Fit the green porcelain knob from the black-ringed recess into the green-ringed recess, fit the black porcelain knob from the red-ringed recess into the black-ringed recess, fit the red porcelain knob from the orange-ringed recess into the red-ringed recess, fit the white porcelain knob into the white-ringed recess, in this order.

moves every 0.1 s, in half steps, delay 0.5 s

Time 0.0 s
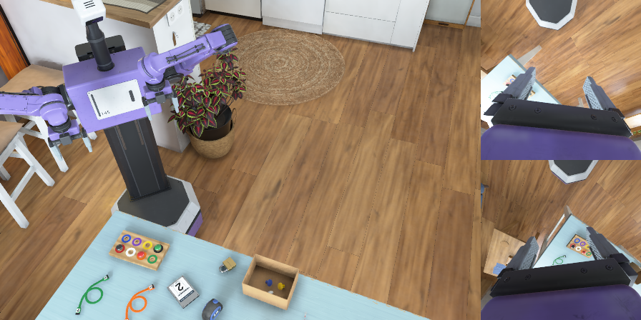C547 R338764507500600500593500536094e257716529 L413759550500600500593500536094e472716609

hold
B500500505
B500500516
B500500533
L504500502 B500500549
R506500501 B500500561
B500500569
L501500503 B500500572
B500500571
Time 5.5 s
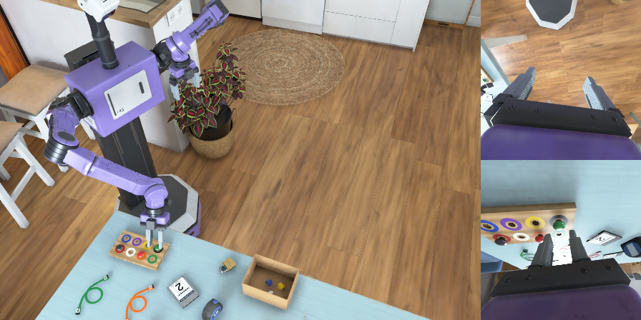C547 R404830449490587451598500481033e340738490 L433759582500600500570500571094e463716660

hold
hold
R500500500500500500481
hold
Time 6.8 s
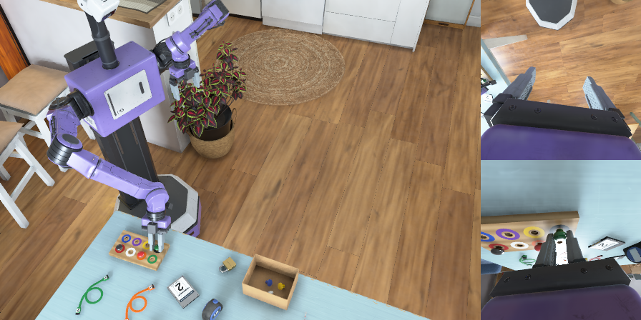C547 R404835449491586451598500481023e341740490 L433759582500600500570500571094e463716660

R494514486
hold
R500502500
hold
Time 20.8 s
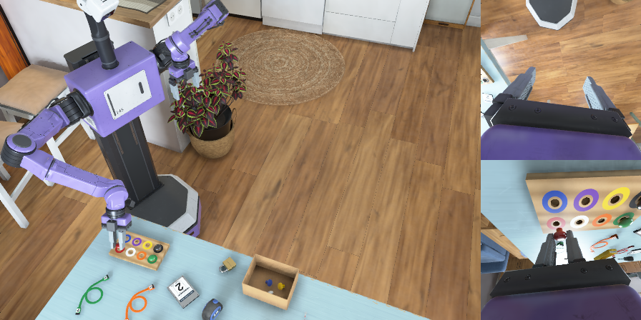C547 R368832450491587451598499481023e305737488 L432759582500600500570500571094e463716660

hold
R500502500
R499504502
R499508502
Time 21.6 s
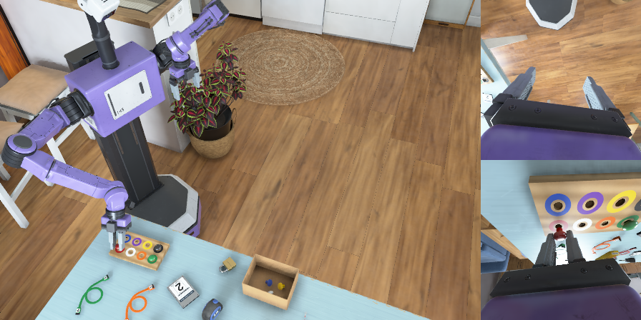C547 R368833451491587451598500481023e305737488 L433759582500600500570500571094e463716660

R500506500
hold
hold
R500502500500500500511
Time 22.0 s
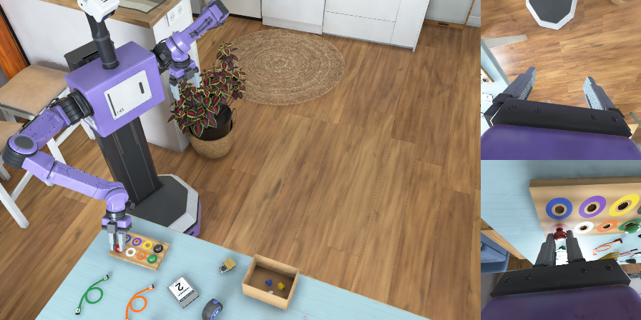C547 R367835451491587451598500481023e306738487 L433759582500600500570500571094e463716660

hold
hold
hold
R500496500
R500482500
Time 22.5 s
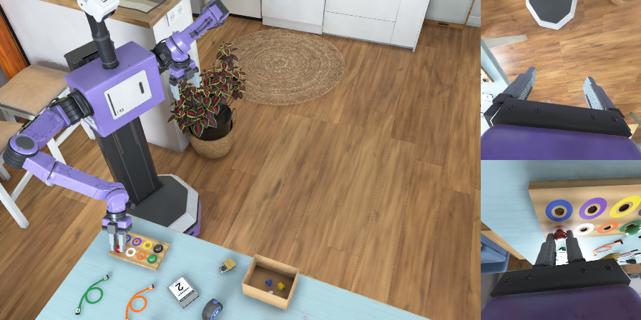C547 R367836451491587451598500481023e306738487 L432759582500600500570500571094e463716660

R500462500
R500436500
R500416500e463478514
R499402502e459476517
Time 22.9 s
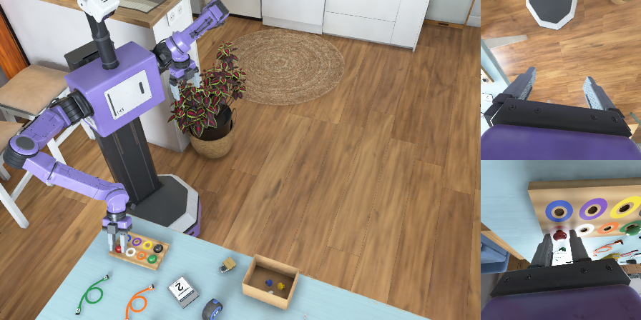C547 R367836451491587451598500481034e306738487 L433759582500600500570500571094e463716660

R499398502e461478518
R500404500e468476517
R500416500e476480515
R500444500
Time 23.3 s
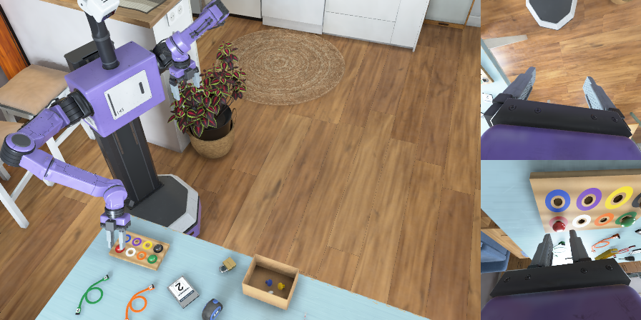C547 R367829451491587451598500481034e304736488 L433759582500600500570500571094e463716660

hold
hold
hold
hold
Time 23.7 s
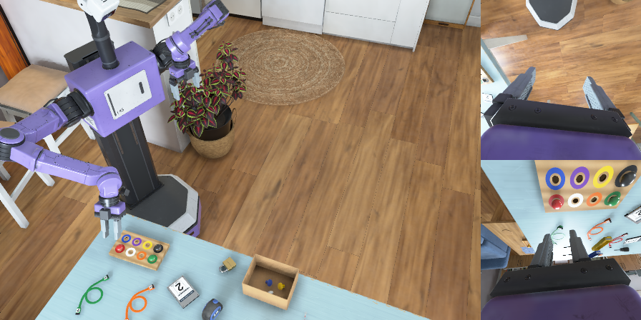C547 R367813451491587451598499481034e297732491 L432759582500600500570500571094e463716660

B502500502
B506500507
B513500514
B520500522
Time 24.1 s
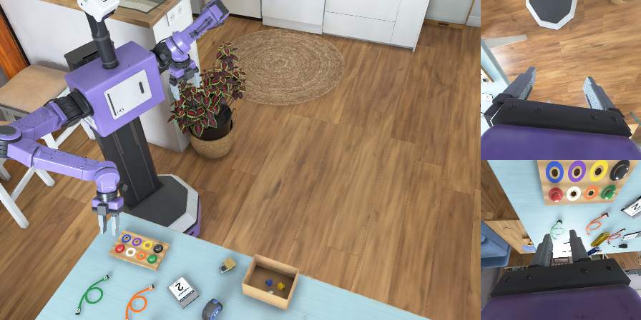C547 R367807451491587451598500481034e295731492 L433759582500600500570500571094e463716660

R506502497 B528501529
L505502498 B535501536
B541502542
B547502548
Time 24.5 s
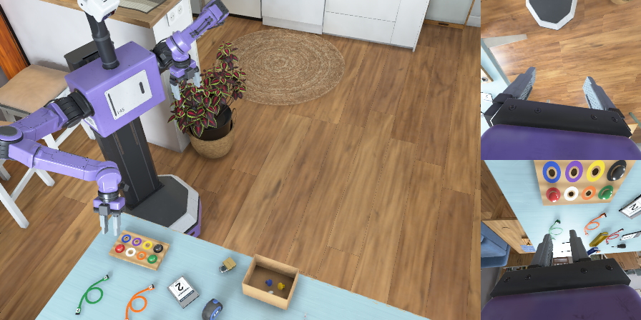C547 R370807450491587451598500482034e297730491 L433759582500600500570500572094e463716660

B552503554
R504500502 B557503558
B562504563
R504500502 B566504567
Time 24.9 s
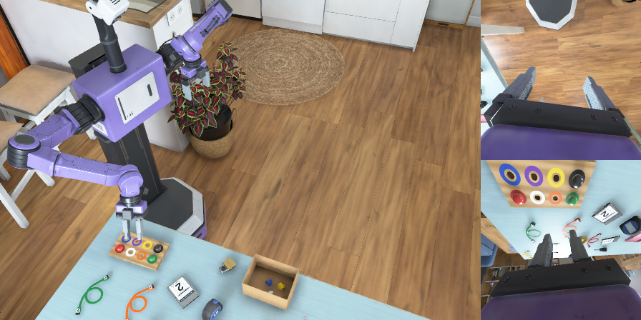C547 R394807444496587450600500491034e315730480 L445759582500600500563500578094e467716661

B569504571
R504500502 L503500504 B571505573
B574505576
B575505577
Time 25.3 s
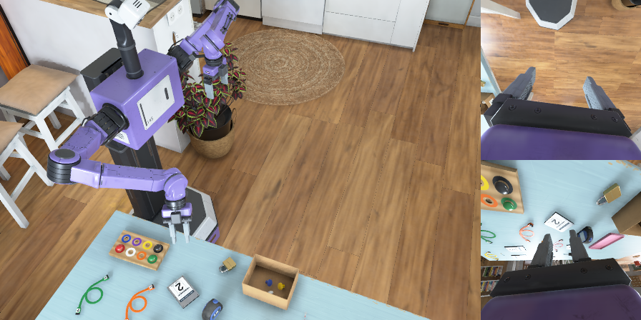C547 R438807439504587450600500507034e352730463 L466759583500600500549500587094e474716666

B575506577
B575506578
B574506575
B573505573
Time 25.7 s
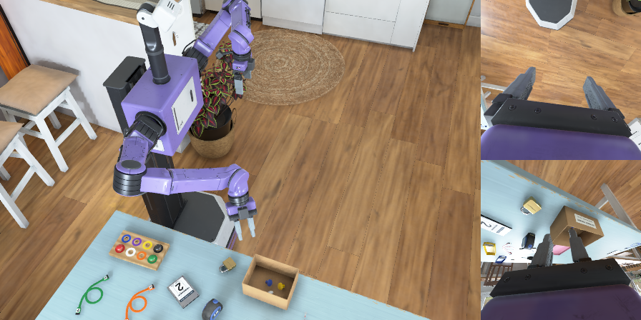C547 R488808442513587452597500526034e405730449 L489759589500600500533500595094e483716672

B570505572
B567505568
L497500501 B564505565
B560504560
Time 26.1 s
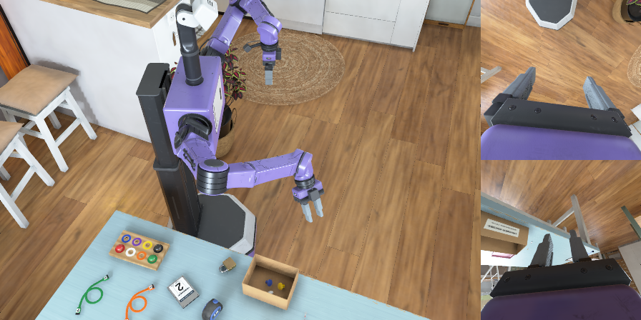C547 R555808462525587457587500549034e466730447 L519759604500600500507500600094e490716682

B555504555
B549503549
R496498498 B543503543
B537502536
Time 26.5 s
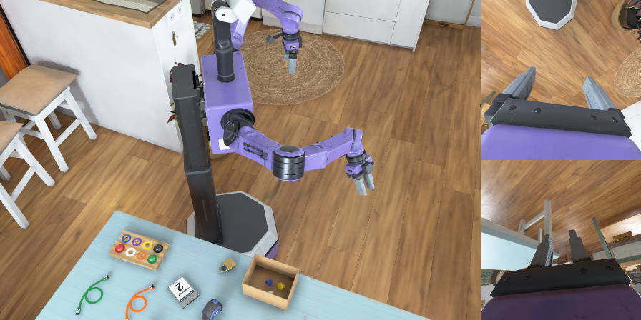C547 R605808491533587463575500567034e522730457 L540759622500600500486500599094e495716692

B531502530
R496498498 B524501522
R497498496 B517501514
R496498495 L497498496 B510501507
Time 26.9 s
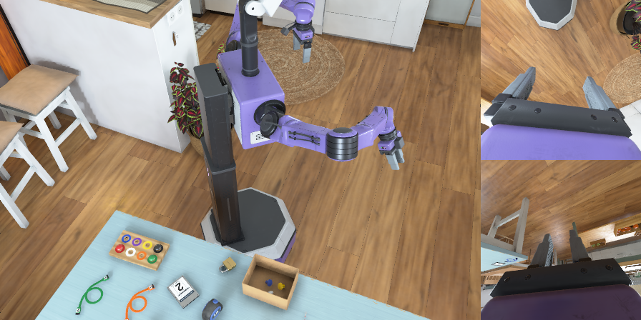C547 R636808517538587468564500577034e564730474 L552759637500600500472500596094e498716701

hold
B500501498
B501501493
L500500500 B503501487
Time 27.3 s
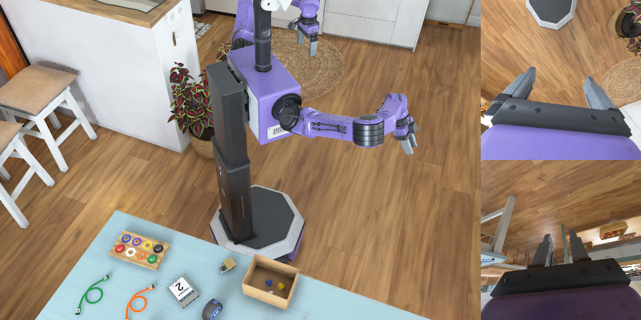C547 R655808538541587472556500583034e587730487 L559759649500600500462500593094e499716706

B504501481
R503502499 B505501474
R500500496 B506501468
B507501462
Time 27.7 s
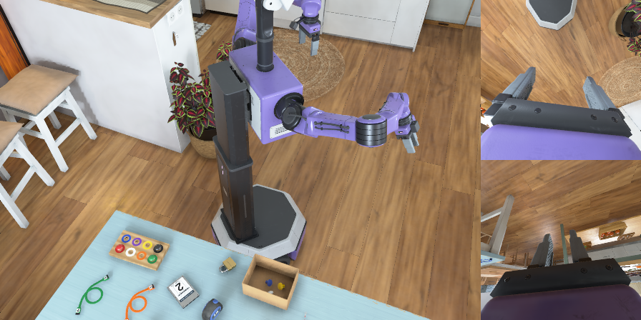C547 R656808538542587472556500583034e589730488 L560759649500600500462500593094e501716707

B508500458
L501500498 B510500453
B511500447
B512500441
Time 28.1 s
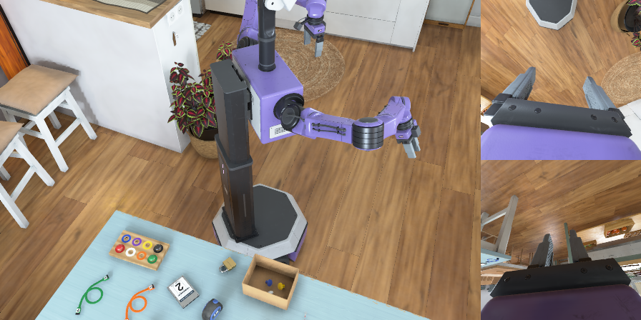C547 R655808529540587470561500580034e586730484 L566759646500600500468500595094e508716707

R499500497 L501500498 B512500436
B513500432
B514500428
R498500499 B515500424
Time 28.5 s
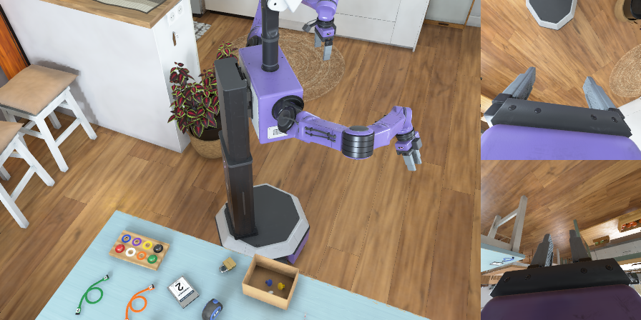C547 R650807512536587465570500572034e577730475 L576759639500600500479500598094e525716706

B516500420
B517499416
B517499412
B517499409
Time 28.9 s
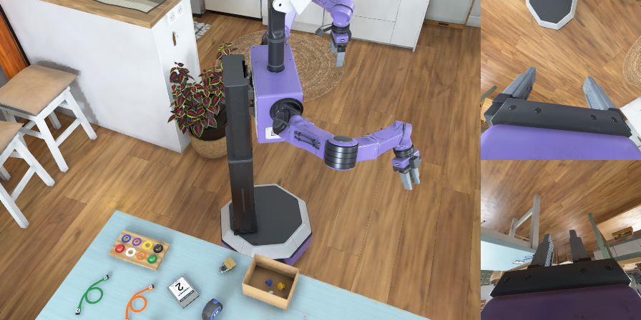C547 R640807488529587460581500559034e562731465 L589759626500600500496500600094e550716702

B518499408
B519499406
R500500500 B519499404
L501500498 B519499403
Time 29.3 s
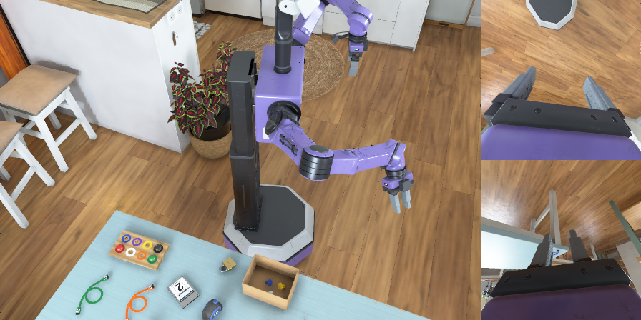C547 R625808466521587455590500543034e543731456 L601759610500600500515500599094e580716690

B519498402
B519498401
B519498402
B520498404
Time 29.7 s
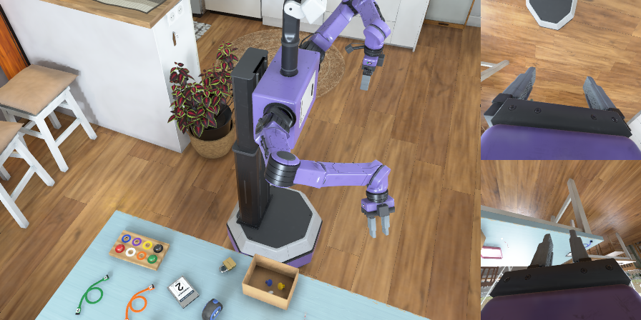C547 R596807438508587451599500516034e517731452 L612759583500600500541500591094e610716670

B520498404
B519498404
B518498406
B518498409
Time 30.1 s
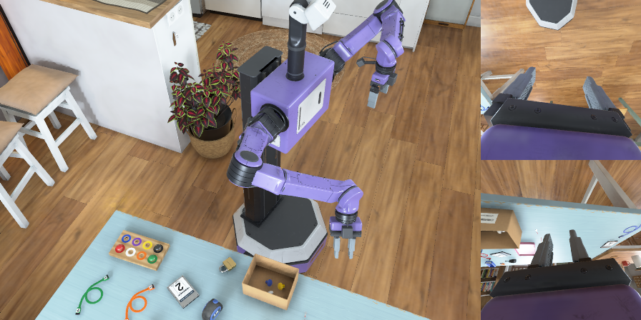C547 R562808419495587450600500490034e490731454 L616759556500600500564500577094e636716640

B518498412
B517498414
B517498418
B516498421
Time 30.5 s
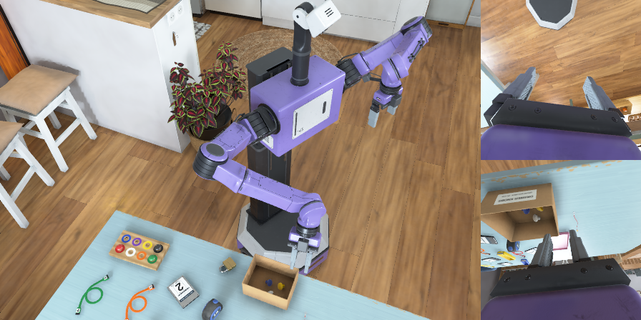C547 R525808410482587453593500465034e464731462 L612759528500600500582500558094e653716604

B515499425
B514499429
B514499433
L501500503 B513499436
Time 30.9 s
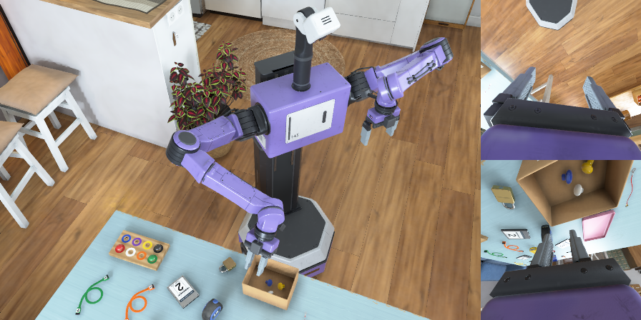C547 R489808412471587459582500443034e442731477 L602759504500600500593500536094e661716568

R501500498 B512499441
B511499446
B511499451
R502498501 B509499456
